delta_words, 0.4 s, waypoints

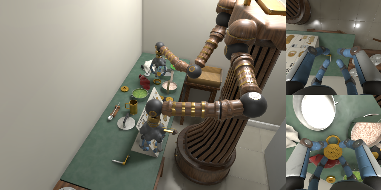R 154 1135 1662, 0 100 0, -36 0 -93, 60, tips 0 -41 179, 39 0 179, 0 39 178, -41 0 178. L 57 942 690, 0 100 0, 51 0 -86, 40, tips 0 30 179, 29 0 179, 0 -30 179, -29 0 179. Base. Camera 1246, 1 65 76, 100 -1 0

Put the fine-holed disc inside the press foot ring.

R right 1 down 61 tipaway 0 close 15t500505498i492500498m500492498r507500498 L right 0 close 1t500500500i500500500m500500500r500500500 B500500500
